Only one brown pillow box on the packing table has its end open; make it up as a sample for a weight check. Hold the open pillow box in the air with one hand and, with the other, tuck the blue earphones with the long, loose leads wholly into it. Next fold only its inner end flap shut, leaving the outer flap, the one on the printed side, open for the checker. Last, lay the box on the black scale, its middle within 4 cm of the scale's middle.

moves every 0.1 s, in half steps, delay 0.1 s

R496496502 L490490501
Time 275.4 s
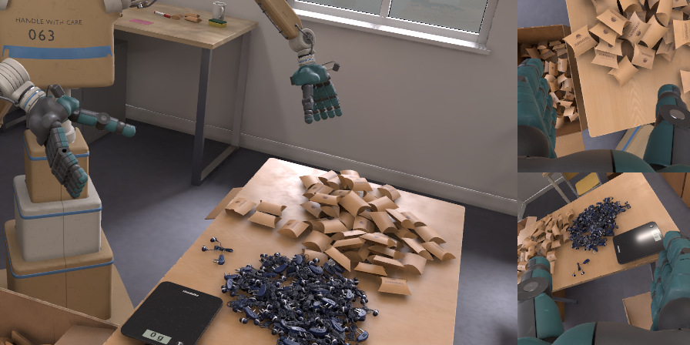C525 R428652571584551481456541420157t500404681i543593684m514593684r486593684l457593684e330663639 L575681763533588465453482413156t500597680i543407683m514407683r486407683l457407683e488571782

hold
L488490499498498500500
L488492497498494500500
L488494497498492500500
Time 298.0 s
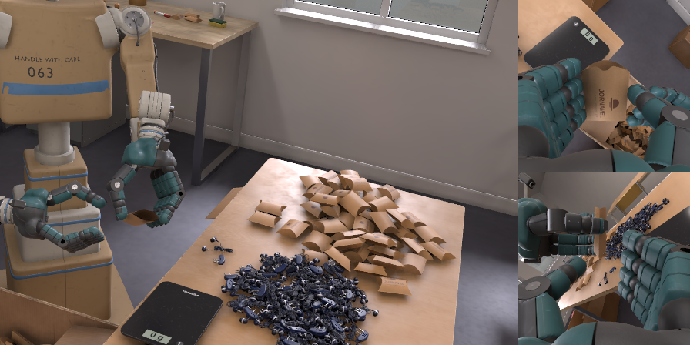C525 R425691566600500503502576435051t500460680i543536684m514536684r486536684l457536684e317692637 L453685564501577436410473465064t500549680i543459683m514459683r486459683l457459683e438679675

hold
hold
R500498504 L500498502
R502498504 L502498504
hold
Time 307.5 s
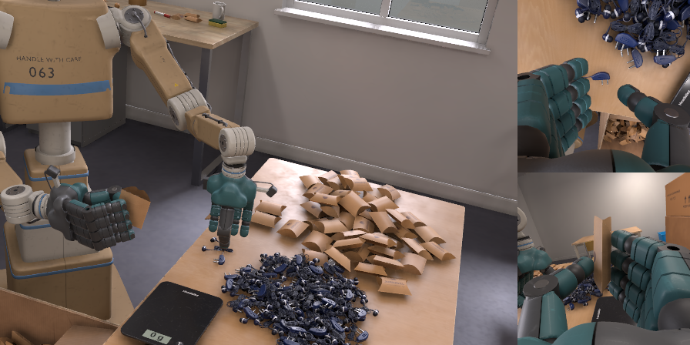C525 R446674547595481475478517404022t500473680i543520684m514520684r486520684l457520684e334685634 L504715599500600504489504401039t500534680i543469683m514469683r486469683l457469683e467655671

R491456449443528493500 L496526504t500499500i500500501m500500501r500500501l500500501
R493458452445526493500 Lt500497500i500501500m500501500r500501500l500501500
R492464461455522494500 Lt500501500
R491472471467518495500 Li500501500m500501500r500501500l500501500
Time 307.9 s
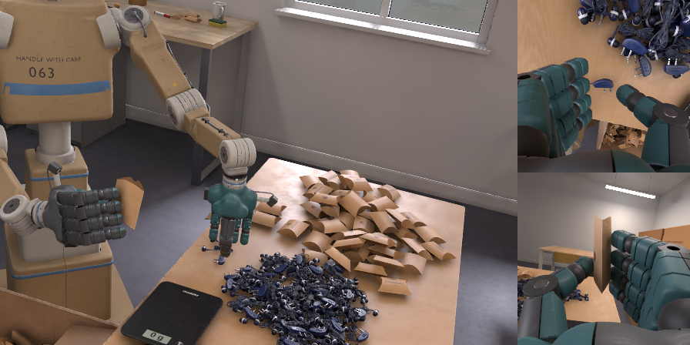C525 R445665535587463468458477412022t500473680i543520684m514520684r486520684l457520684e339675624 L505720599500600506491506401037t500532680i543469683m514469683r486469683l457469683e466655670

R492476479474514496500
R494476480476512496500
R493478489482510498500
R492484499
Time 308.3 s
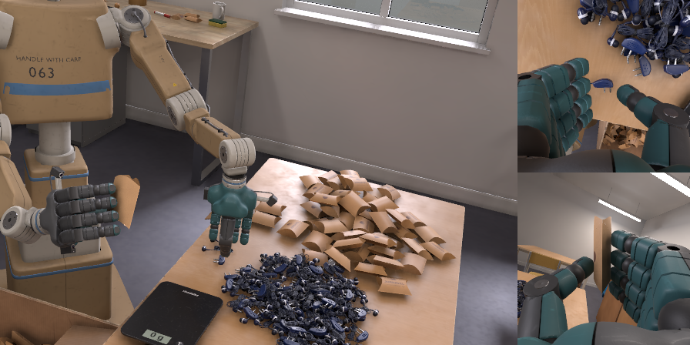C525 R445662529583455468451465421022t500473680i543520684m514520684r486520684l457520684e344666618 L505720599500600505491505401038t500533680i543470684m514470684r486470684l457470684e466655670

Rt500506499m500496499r500496499 L495494507
R491488511500500500500
hold
hold
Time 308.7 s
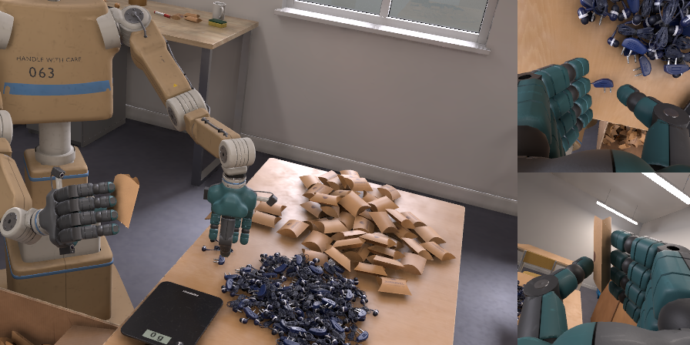C525 R445661529583455468449463422022t500472680i543520684m514520684r486520684l457520684e346663616 L505720600500600505491505401038t500534680i543470684m514470684r486470684l457470684e466655671

L494498505
L488514505500498500500
L482530506
L484534505498498498500
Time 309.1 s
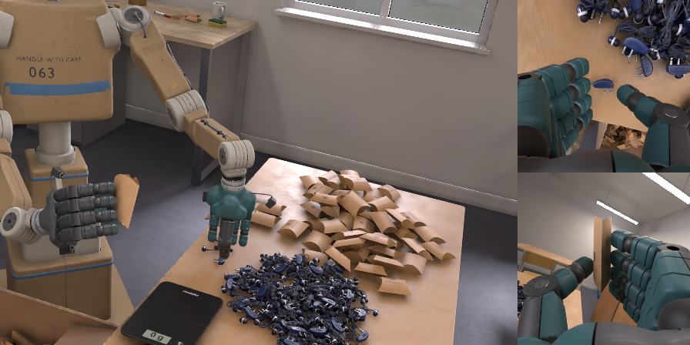C525 R445662529583455468450463422022t500472681i543520684m514520684r486520684l457520684e345663616 L504723600500600506492506400038t500534680i543470684m514470684r486470684l457470684e465656671

L488528505498498498500
L492514505
L494502505
hold
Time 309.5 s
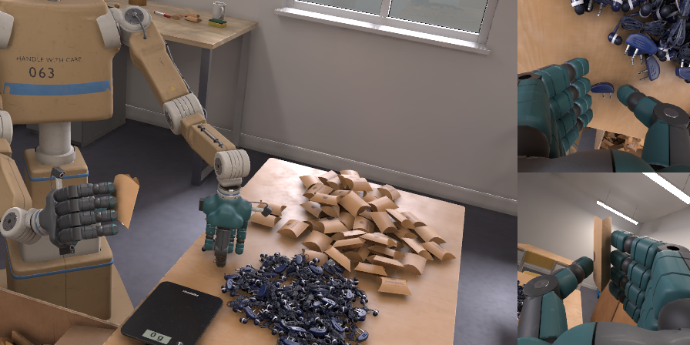C525 R445662529583455468450463422022t500472681i543520684m514520684r486520684l457520684e345663616 L503729600501600505493505400038t500534680i543470684m514470684r486470684l457470684e464659671

hold
hold
L494498505
L494502505
L494506505
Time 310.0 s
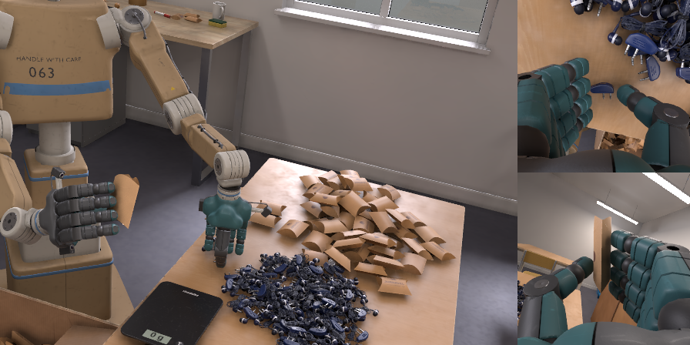C525 R445662529583455468450463422022t500472681i543520684m514520684r486520684l457520684e345663616 L502730600501600505493505400038t500534680i543470684m514470684r486470684l457470684e464659671

L496504504500500500500
L494504505
L495494507t500500501
hold
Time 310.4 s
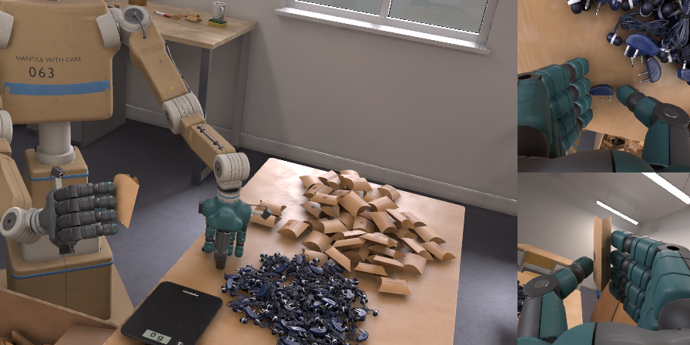C525 R444661529583455468450463422022t500472681i543520684m514520684r486520684l457520684e345663616 L502731600501600505493505400037t500533680i543470684m514470684r486470684l457470684e463658671

hold
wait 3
Lt500496500i500504500m500504500r500504500l500504500
Lt500495500i500505500m500505500r500505500l500505500
Lt500495500i500505500m500505500r500505500l500505500
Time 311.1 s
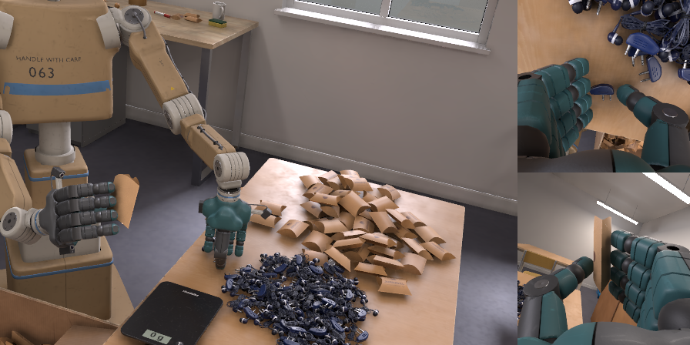C525 R445662529583455468450463422022t500472681i543520684m514520684r486520684l457520684e345663616 L502731600500600505493505400036t500533681i543470684m514470684r486470684l457470684e463659671

Lt500495500i500505500m500505500r500505500l500505500
Lt500495500i500505500m500505500r500505500l500505500
Lt500495500i500505500m500505500r500505500l500505500
Lt500499500i500505500m500505500r500501500l500505500
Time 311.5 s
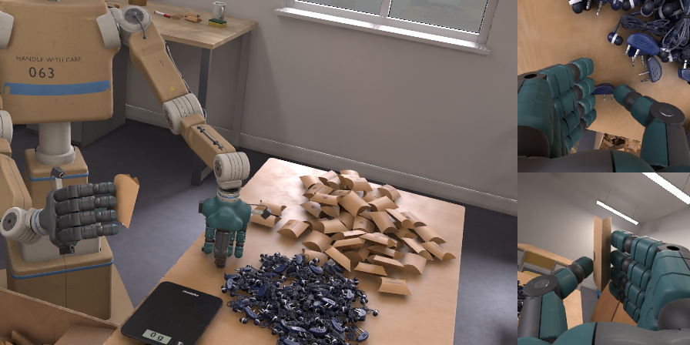C525 R445662529583455468450463422022t500472681i543520684m514520684r486520684l457520684e345663616 L502731600500600505493505400025t500528680i543477684m514477684r486477684l457477684e463659671

Li500505500m500505500r500499500l500505500
Lt500501500i500505500m500505500l500505500
Li500505500m500505500l500505500
Li500505500m500505500l500505500
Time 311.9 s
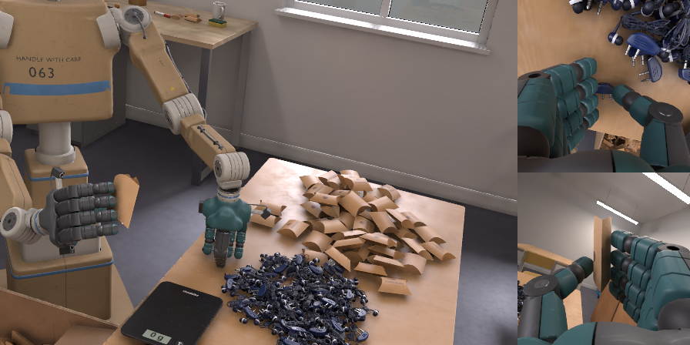C525 R445662529583455468450463422022t500472681i543520684m514520684r486520684l457520684e345663616 L502731600500600505493505400020t500527680i543481684m514481684r486481684l457481684e463659671

Li500505500m500505500l500505500
Li500506500m500506500l500506500
hold
Li500506500m500506500l500506500
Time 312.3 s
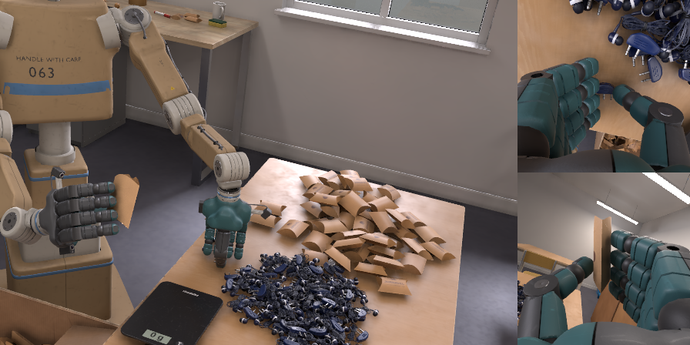C525 R445662529583455468450463422022t500472681i543520684m514520684r486520684l457520684e346663616 L502731600500600505493505400018t500527681i543483684m514483684r486483684l457483684e463658671

Li500506500m500506500l500506500
hold
Li500506499m500506499l500506499
Li500507499m500507499l500507499
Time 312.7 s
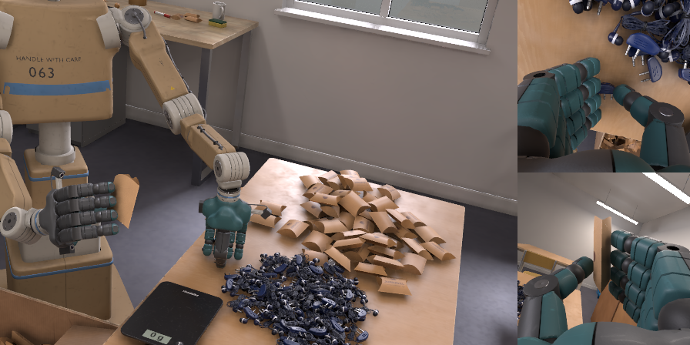C525 R445662529583455468450463422022t500472681i543520684m514520684r486520684l457520684e346663616 L502731600500600505493505400017t500528681i543485684m514485684r486485684l457485684e463658671

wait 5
Lt500497499i500502499m500502499r500502499l500502499
Lt500496499
hold
hold
L490496501500516500500
L486496497500530500500
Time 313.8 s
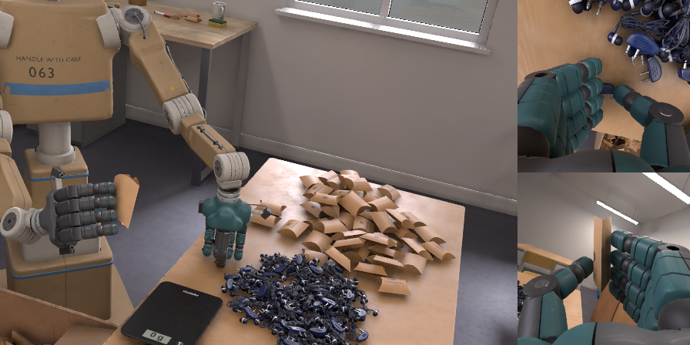C525 R445662529583455468450463422022t500472681i543520684m514520684r486520684l457520684e346663616 L502731600501600505491505400014t500527680i543487683m514487683r486487683l457487683e463658671

L482494496500536500500
L482494496500538500500
L482496496500538500500
L482496498500538500500
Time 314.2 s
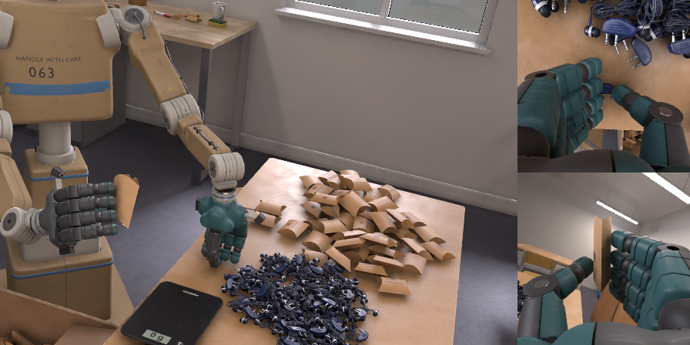C525 R445662529583455468450463422022t500472681i543520684m514520684r486520684l457520684e346663616 L499730598502600505461505408012t500526680i543488683m514488683r486488683l457488683e461659670

L480496498500538500500
L480496500500536500500
L480496498500532500500
L480496496500528500500
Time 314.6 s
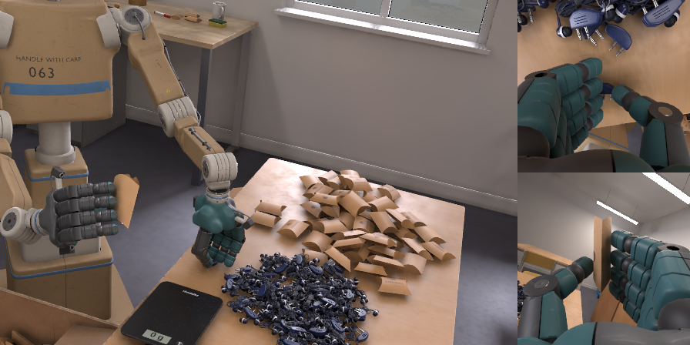C525 R445662529583455468450463422022t500472681i543520684m514520684r486520684l457520684e346663616 L496730597503600505440506420012t500526680i543488683m514488683r486488683l457488683e460661670

L475496492500522500500
L475496490500516500500
L475496488500512500500
L473496487498512500500
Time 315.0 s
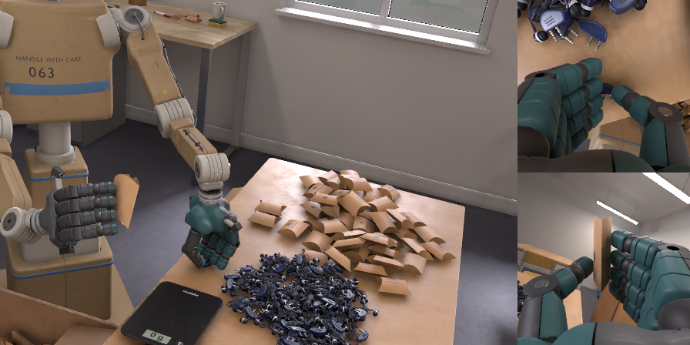C525 R445662529583455468450463422022t500472681i543520684m514520684r486520684l457520684e346663616 L492730594504600504428506431012t500526680i543488683m514488683r486488683l457488683e457662669

L473496489498512500500
R491490511 L475496490500512500500
L475496492500514500500
L475496494500516500500
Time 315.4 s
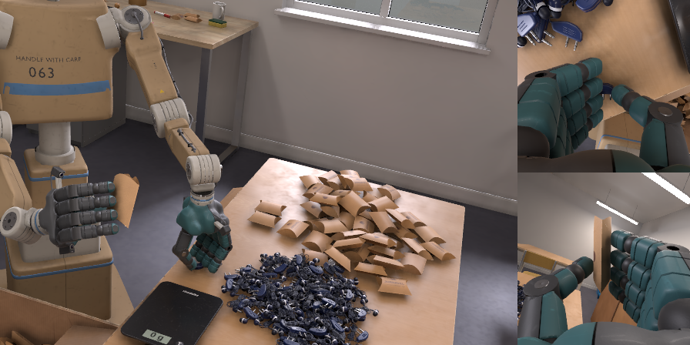C525 R444661529583455468450463422022t500472681i543520684m514520684r486520684l457520684e345663616 L487730591504600504422505438012t500526680i543488683m514488683r486488683l457488683e454661667

L478496498500524500500
L480496504500530500500
L483498510500534500500
L485498511500536500500
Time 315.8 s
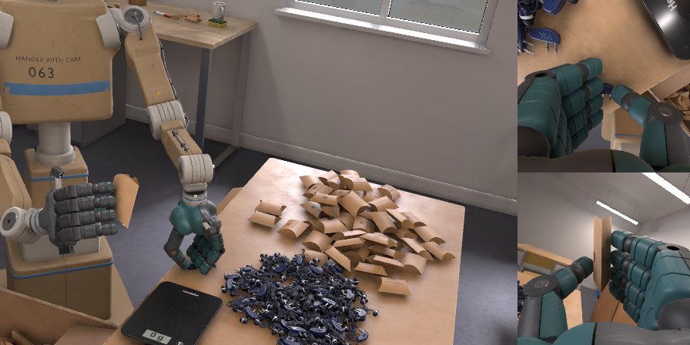C525 R444661529583455468450463422022t500472681i543520684m514520684r486520684l457520684e345664617 L483730590505600503411506454011t500525680i543488683m514488683r486488683l457488683e452663667

L487498511500538500500
L487498511500538500500
L485498511500538502500
L487498513500536502500
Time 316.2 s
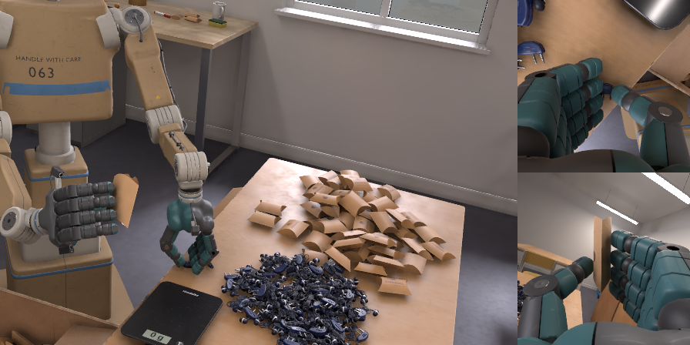C525 R444661529583455468450463422022t500472681i543520684m514520684r486520684l457520684e345663617 L481730591505600501402506481011t500525680i543488683m514488683r486488683l457488683e451668670

L489498513500536500500
L489498515500538500500
L489498515502538500500
L491498515502538500500
